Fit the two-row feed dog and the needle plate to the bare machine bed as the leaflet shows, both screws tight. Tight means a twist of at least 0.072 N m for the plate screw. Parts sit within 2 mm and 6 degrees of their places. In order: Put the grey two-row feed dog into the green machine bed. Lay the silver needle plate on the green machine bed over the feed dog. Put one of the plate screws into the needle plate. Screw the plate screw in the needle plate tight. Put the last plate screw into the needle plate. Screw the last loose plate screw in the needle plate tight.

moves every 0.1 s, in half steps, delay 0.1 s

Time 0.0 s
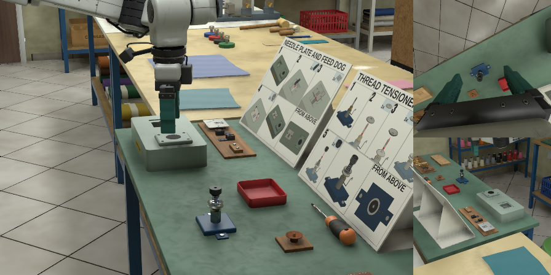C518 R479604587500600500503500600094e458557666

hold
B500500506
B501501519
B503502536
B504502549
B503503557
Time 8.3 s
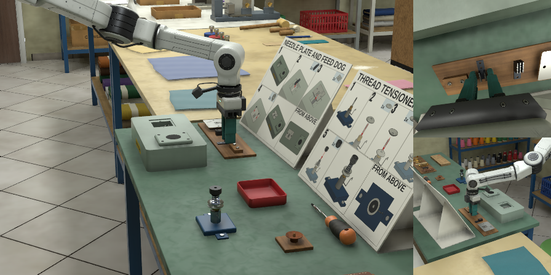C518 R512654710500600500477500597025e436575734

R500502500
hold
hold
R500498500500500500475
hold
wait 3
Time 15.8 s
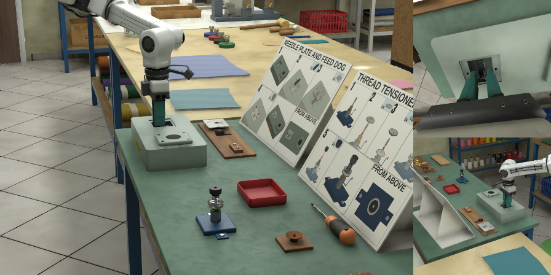C518 R463642717500600500525500403022e403557768

R548450537500448500540
R571478553500424500535e522496491
R581496560500412500500
R582500562500410500500
R581500563500410500500
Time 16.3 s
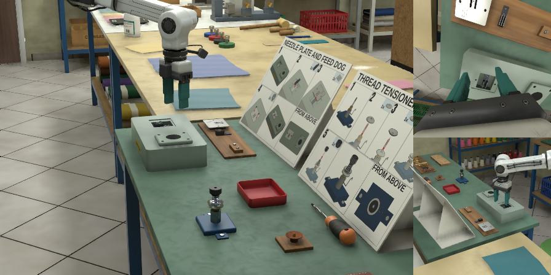C518 R477632728500600500571500430063e407554767

R581500563501410499500e543506475
R582506562501410499500e552502469
R579516559501416499500
R559536545501436499500
R536552529501458499500
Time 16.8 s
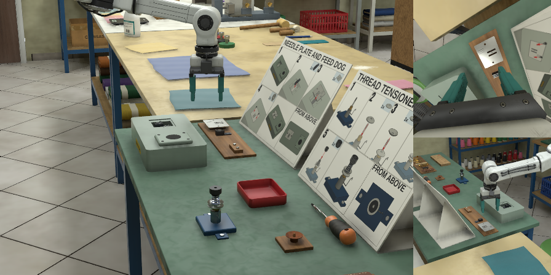C518 R499634744500600499600500505071e420557759

R517548514501480499500
R507534504
R500516500
hold
hold
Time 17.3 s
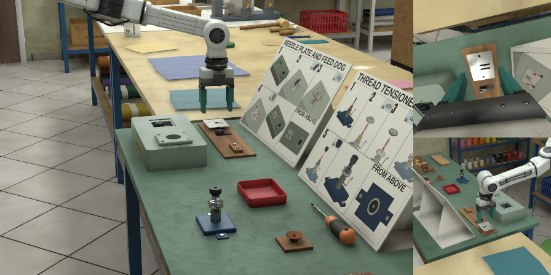C518 R504643748500600499597500524071e425562753

hold
hold
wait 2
R500510500
R499522501
R499534501
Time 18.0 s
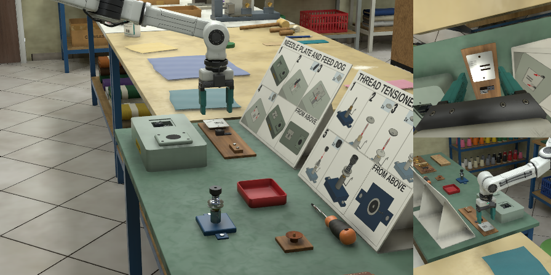C518 R504645748500600500597500524071e425563753

R499538501
R499532499
R500520500
R500508500
hold
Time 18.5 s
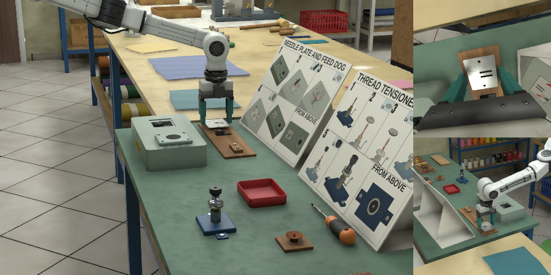C518 R504653749500600500597500524071e425567750

hold
R500500500500498500460
R500500500500498500460
R500500500500500500460
hold
R500498500500500500490
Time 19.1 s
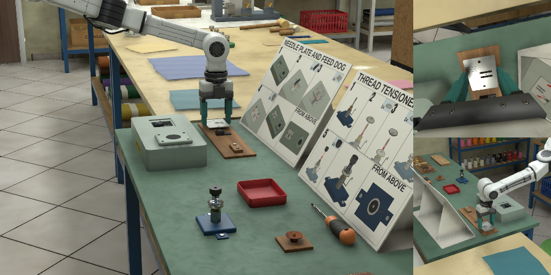C518 R504653749500600500597500524064e426568750

R500498500500500500490
R500498500500500500490
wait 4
R499484499
R497464500501498501500e498476514
R491434495501484501500e487462529
R484416488500464500500e475458537
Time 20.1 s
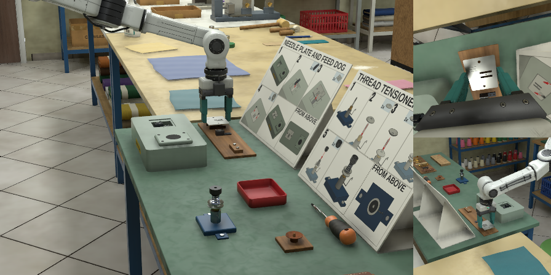C518 R504650749500600500597500525064e425565751

R473428477500434500500e466470536
R461452468500410500500e465486531
R457476464500400500500e464502524
R455488463499398501500e467510518
R455496463499398501500e468516514
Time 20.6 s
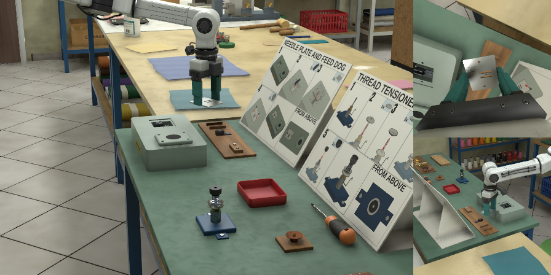C518 R496634742501600501563499578064e417559760

R457498464500398500500e468520511
R457500464500398500500e468524508
R457500464500398500500e470526505
R457498464500398500500e469528504
R457498464500398500500e470532499
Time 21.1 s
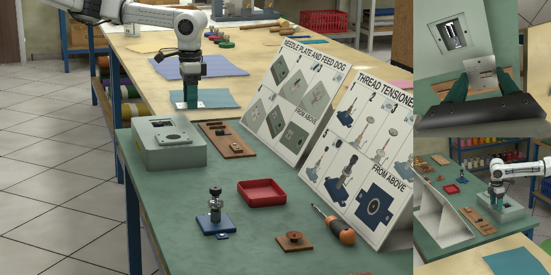C518 R484634732500600500473500596064e408565763

R457500464500398500500e470536497
R457500464500398500500e473538494
R455502463500398500500e470544491
R457504464500400500500e469548487
R461508468500408500500e470548482
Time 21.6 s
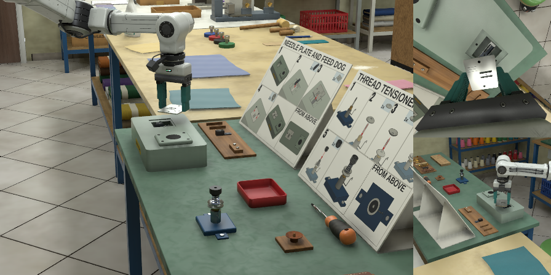C518 R472634723500600500406500534064e400575762

R467514474500422500500e474544481
R478520482500450500500
R490520490500476500500
R496512496499492501500
hold
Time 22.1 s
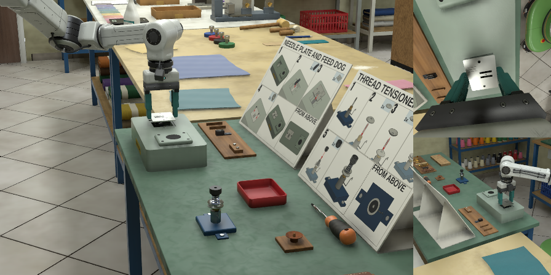C518 R465638717500600500403500477064e393585757

R500500500500500500500
hold
R500498500
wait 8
R499500501
R500504503500498500500
R502508504
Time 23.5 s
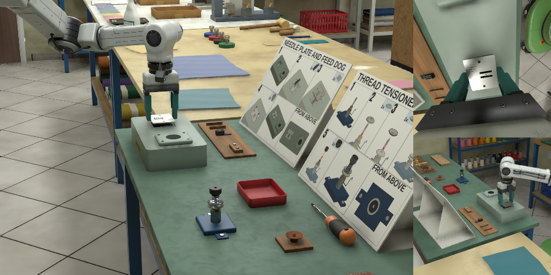C518 R465639717500600500403500476064e393586757

R500508503
R499508501
R500508500
R500508500
R499506499
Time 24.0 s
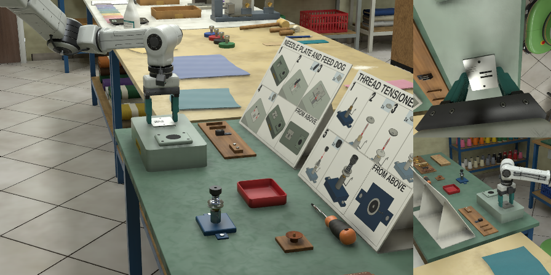C518 R465642718500600500403500475064e393587757

R499504499
hold
R500498500500500500500
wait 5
R500500500500500500514
R499500499500500500507
hold
hold
